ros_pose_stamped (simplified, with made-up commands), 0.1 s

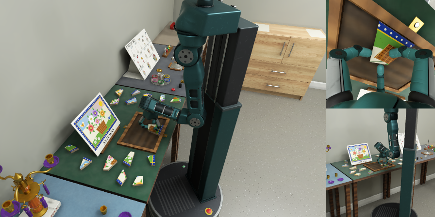R 186 -173 19, -2 -1 -100, 61 79 -2, 44, tips 0 -31 138, 26 15 137, -26 15 137. Base. Camera 501 784 952, -29 -73 -62, -93 36 2
pose: {position: {x: 0.1864, y: -0.1733, z: 0.0190}, orientation: {x: -0.324, y: -0.946, z: 0.007, w: 0.006}}
gripper: {position: 0.0437}
thumb: {thumb_x: 0.0000, thumb_y: -0.0313, thumb_z: 0.1379}
index: {index_x: 0.0256, index_y: 0.0148, index_z: 0.1366}
middle: {middle_x: -0.0256, middle_y: 0.0148, middle_z: 0.1371}
base: {forward: 0.0000, left: 0.0000, turn_left: 0.000}

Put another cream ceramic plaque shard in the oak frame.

pose: {position: {x: 0.1853, y: -0.1735, z: 0.0190}, orientation: {x: -0.324, y: -0.946, z: 0.007, w: 0.006}}
gripper: {position: 0.0484}
thumb: {thumb_x: 0.0000, thumb_y: -0.0327, thumb_z: 0.1369}
index: {index_x: 0.0272, index_y: 0.0157, index_z: 0.1365}
middle: {middle_x: -0.0276, middle_y: 0.0157, middle_z: 0.1370}
